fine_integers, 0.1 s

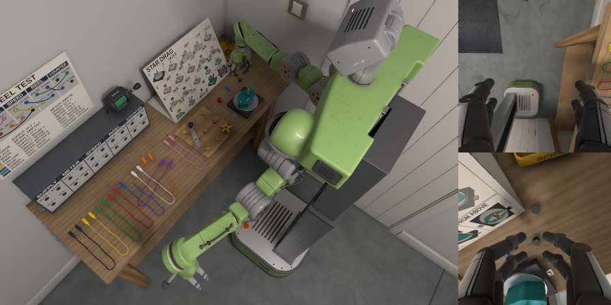R 587 -310 61, -1 1 -100, -48 -88 0, 25, tips 18 -21 146, 18 21 147, -18 21 147, -18 -21 146. L 151 567 152, 1 0 -100, 100 0 1, 126, tips 18 74 147, 18 -74 147, -18 -74 147, -18 74 147. Base. Camera -26 639 1309, 26 -39 -88, -79 -62 4
58674,-31012,6126,-30395,7720,142,2543,1844,-2070,14646,1842,2073,14671,-1842,2067,14675,-1843,-2098,14638,15066,56665,15211,22139,22169,36,12610,1842,7401,14657,1842,-7408,14653,-1842,-7408,14653,-1842,7408,14653,0,0,0

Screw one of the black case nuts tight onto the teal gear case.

58788,-31150,4351,-30912,5500,-28,2581,1844,-2085,14650,1842,2117,14660,-1842,2122,14664,-1842,-2132,14647,15063,56668,15189,22128,22165,21,12610,1842,7401,14657,1842,-7408,14653,-1842,-7408,14653,-1842,7409,14653,1,1,1
